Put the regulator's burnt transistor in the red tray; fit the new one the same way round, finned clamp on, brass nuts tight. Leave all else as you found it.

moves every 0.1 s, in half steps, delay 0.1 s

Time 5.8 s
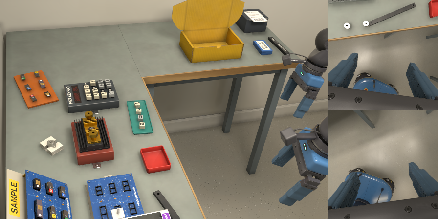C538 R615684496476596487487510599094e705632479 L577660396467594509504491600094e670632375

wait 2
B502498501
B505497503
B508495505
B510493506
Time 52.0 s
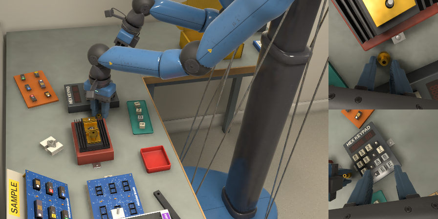C538 R468687553456589492512515598042e571647573 L462717513499600497407500538028e534637484

L500498500500500500472
hold
hold
hold
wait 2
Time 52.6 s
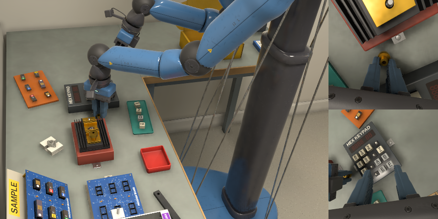C538 R468687553456590492512515598042e571647573 L462717513499600497407500538013e534637484

hold
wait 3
R503500495493510496500 L500494500
R504498488482522491500 L501486498
R504498479470538483500 L502474496504500502500
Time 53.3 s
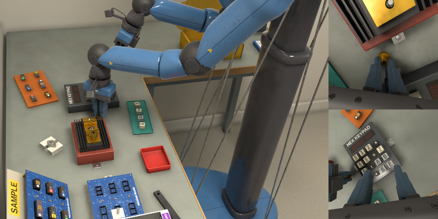C538 R468687553457590491515517597042e571648573 L462717513499600497407500538013e534637484

R504496473460552478500 L504464496509500504500
R506496470460556473500 L512456490523504512500
R509496469461556471500 L517450484539506520500
R508496466461560467500 L527446473553508528500
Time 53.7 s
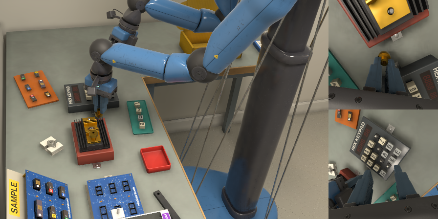C538 R469686548466592480551536578042e566649572 L463709512494600506408492538013e541642480

R508496466461564463500 L536438464564510537500
R508494466462566459500 L540434460572510540500
R510494467464566455500 L542432456573510543500
R508494466467564454500 L544434452573508545500
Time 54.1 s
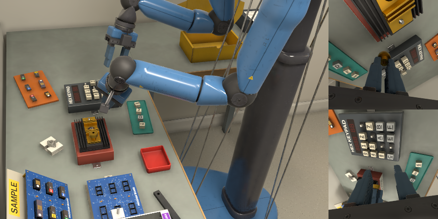C538 R471685540479592466589533533042e561650570 L471696504473582550417453532013e566650467

R507494468469564451500 L545436449573506547500
R507494468470564447500 L545442444569504545500
R508494466474562445500 L546452443565504544500
R506494465477560442500 L538466450556502537500
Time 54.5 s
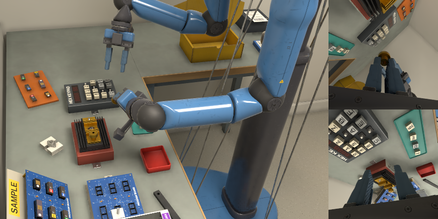C538 R473684533492587451598498480042e555651569 L481682493456533584441419501013e582651467

R506494465479558438503 L528482462539500526500
R505492467482556437500 L514494480520500514500
R509492469485556437500 L505498494
R509492469486554433500 L501500498502500501500
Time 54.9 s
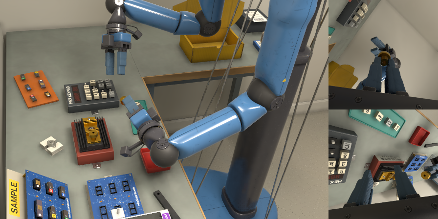C538 R474683525506579438569452445042e549651569 L487678485454497589458413476013e581651467

R509492469487552431500 L500500500
R507492468490548430500
R505494467492546427500
R505494467494544426500
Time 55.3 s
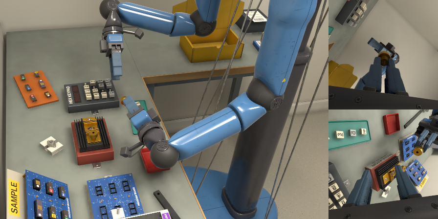C538 R476681518517566427511425434045e545651568 L487678485454497589458413475013e581651467

R507492468497540425500
R509492469499536421500
R506492470502534420500
R506494470502532420500
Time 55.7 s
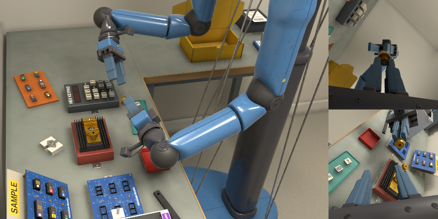C538 R478680511528551419449436442045e541651568 L487678485454497589458413475013e581651467

R506494470504530419500
R506494470505524418500
R506494470507520419500
R504496469508518417500
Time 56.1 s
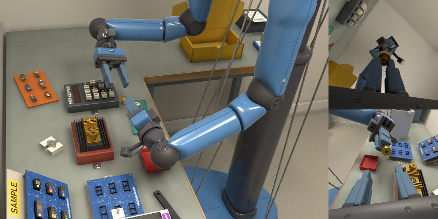C538 R479678504536534413411483457045e536650567 L487678485454497589458413475013e581651467

R504498470509516415500
R504500473511510419500
R505500476511506425500
R505500480507504441500
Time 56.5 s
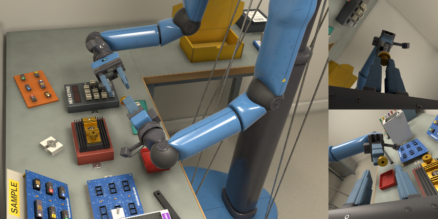C538 R480678497542515410416543468045e531650565 L487678485454497589458413475013e581651467

R502500487505502462500
R500500496504500479500
hold
R502500501
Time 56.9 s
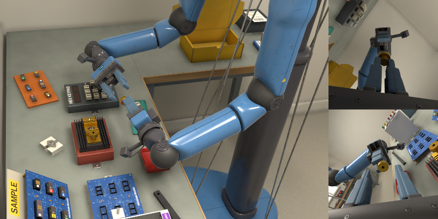C538 R480678494544505410434570472045e528649564 L487678485454497589458413475013e581651467

hold
R500500500499500502497
R503500495
R505500489500500500500
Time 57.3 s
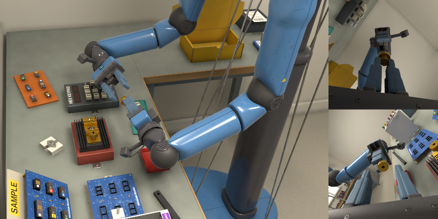C538 R481678494544505410434569472045e528649564 L487678485454497589458413475013e581651467

R509502482
R512502475
R516502472501500498494
R514502476
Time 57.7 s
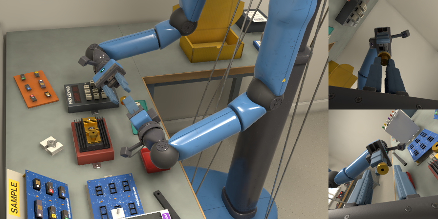C538 R482679490544505410434569471042e529649564 L487678485454497589458413475013e581651467

R510500480
R507500486
R504500491
hold
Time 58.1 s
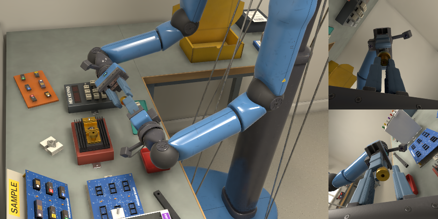C538 R485679486544505410435570472036e530649563 L487678485454497589458413475013e581651467

hold
R500500500500500500476
hold
hold
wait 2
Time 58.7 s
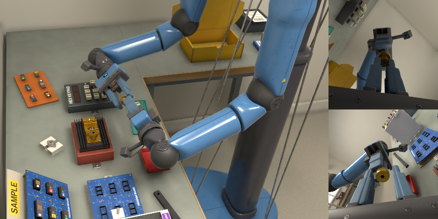C538 R485679485544505410435570472031e530649563 L487678485454497589458413475013e581651467

hold
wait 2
L502498501500500500510
L502498501500500500509
hold
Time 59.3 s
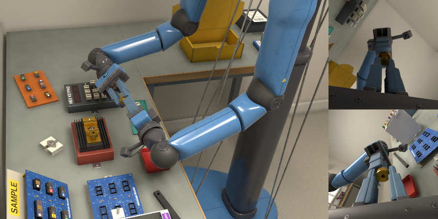C538 R485679485544505410435570471024e530649563 L487678485454497588458413475012e581651467

R500500500
L500500500
hold
L501500498
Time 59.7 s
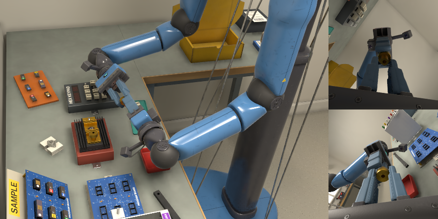C538 R485679485544505410435570472024e530649563 L487678485454497589458413475021e581651467

L504500493
L508500484
L515500474
L520500465498500499500
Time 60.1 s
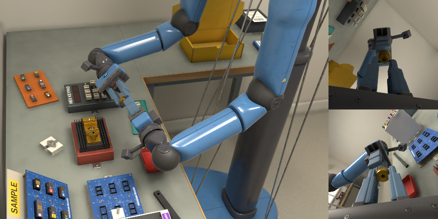C538 R485679485544505410435570472024e530649563 L489678482454497589458413475021e581651467

L523502458495498497500
L524506452482496496506
L526514439457492488500
L528520422434488480513
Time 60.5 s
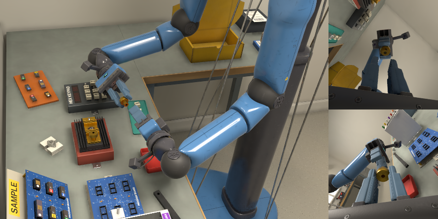C538 R485679485544505410435570472024e530649563 L494679472451508587456412484021e582651468

L530524408414484475500
L531526397402480472516
L530524390398476472500
L530518385399476474506
